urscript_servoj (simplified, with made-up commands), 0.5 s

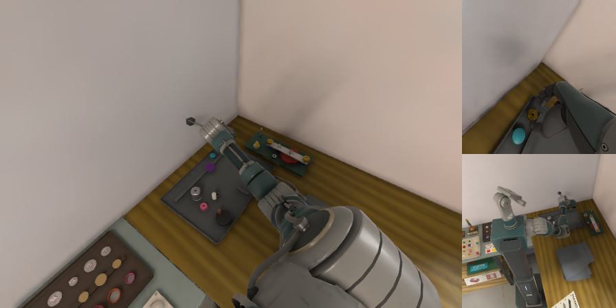R joints 22 29 0 75 -6 -76 69, 579 -479 40, 14 0 -99, 31 -95 5, 37, tips 15 21 125, 23 73 126, 6 73 125, -10 40 66, -21 39 60. Torso joints 763. Base. Head -46 48. Camera 108 -61 683, 47 -48 -75, -72 -70 0
servoj([0.3831, 0.5127, -0.0012, 1.3134, -0.1057, -1.3260, 1.2029])
rq_move(156)
set_thumb([0.015, 0.021, 0.125])
set_index([0.023, 0.073, 0.126])
set_middle([0.006, 0.073, 0.125])
set_ring([-0.010, 0.040, 0.066])
set_little([-0.021, 0.039, 0.060])
set_torso([0.763])
set_base([0.000, 0.000, 0.0000])
set_head([-0.7972, 0.8379])

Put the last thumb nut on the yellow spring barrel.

servoj([0.3759, 0.4987, -0.0058, 1.2620, -0.1216, -1.2704, 1.2212])
set_ring([-0.010, 0.040, 0.065])
set_base([0.000, 0.000, -0.0004])
